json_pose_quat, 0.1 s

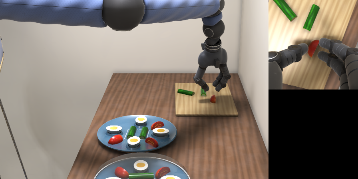R 965 -178 925, 12 30 -95, 99 0 13, 20, tips 0 -22 176, 15 21 178, -15 21 178. Base. Camera 368 -1653 1529, 18 91 -36, 98 -20 -3
{"arm": {"position": [0.965, -0.178, 0.925], "rotation": [0.063, -0.690, -0.705, -0.150], "gripper": 0.020, "thumb": [0.000, -0.022, 0.176], "index": [0.015, 0.021, 0.178], "middle": [-0.015, 0.021, 0.178]}, "base": [0.000, 0.000, 0.000]}

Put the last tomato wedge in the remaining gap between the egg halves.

{"arm": {"position": [0.973, -0.171, 0.917], "rotation": [0.072, -0.704, -0.689, -0.156], "gripper": 0.021}}
